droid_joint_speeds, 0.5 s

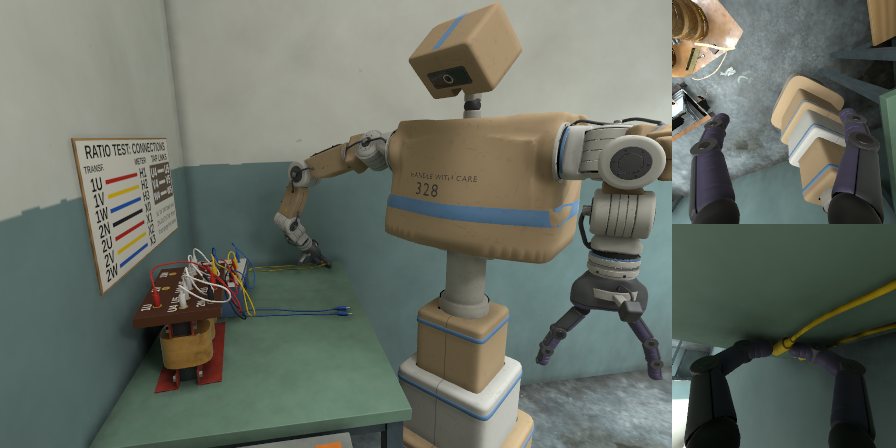R joints 34 78 -120 61 -46 19 173, -119 -666 1, -64 3 -77, -5 -100 0, 15, tips 0 -20 129, 0 12 130. L joints 102 60 -104 141 -83 0 -71, 251 330 182, 0 0 -100, 47 -88 0, 126, tips 0 75 146, 0 -74 147. Torso joints 533. Base. Camera 880 400 531, -69 -69 -23, -70 71 -3

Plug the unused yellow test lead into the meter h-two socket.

[0.00, 0.00, 0.00, 0.00, 0.00, 0.00, 0.00, 0.99, 0.000, 0.014, -0.004, 0.000, -0.017, -0.008, 0.00, 0.00, 0.00, 0.00, 0.00, 0.00, 0.00, 0.00, 0.000, 0.000, 0.000, 0.000, 0.000, 0.000, 0.000, 0.000, 0.000, 0.000]
